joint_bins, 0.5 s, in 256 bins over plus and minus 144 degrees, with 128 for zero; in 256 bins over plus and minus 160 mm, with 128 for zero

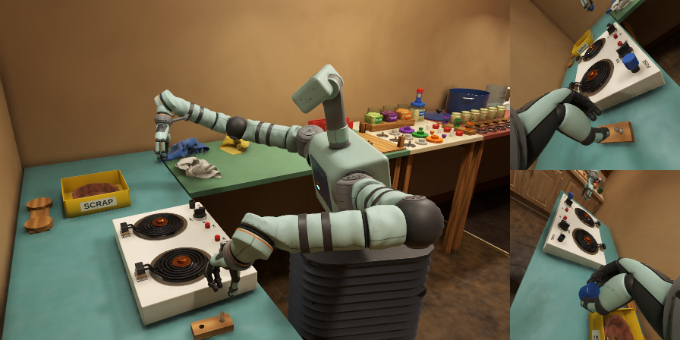R joints 91 55 -36 51 140 -118 -15, 642 -267 185, 0 0 -100, 26 97 0, 21, tips 12 22 104, 20 55 105, 5 55 105. L joints 94 115 -86 110 145 -58 -25, 456 400 109, 0 0 -100, -71 71 0, 23, tips 13 -21 104, 18 -57 105, 4 -57 105. Torso joints 164. Base. Camera 479 1085 663, -12 -92 -37, -99 12 1

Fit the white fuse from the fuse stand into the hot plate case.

128 128 128 128 128 128 128 17 129 133 126 127 126 127 128 126 128 122 125 124 128 125 139 121 74 128 128 128 128 128 128 128 128 128 128 128 128 128
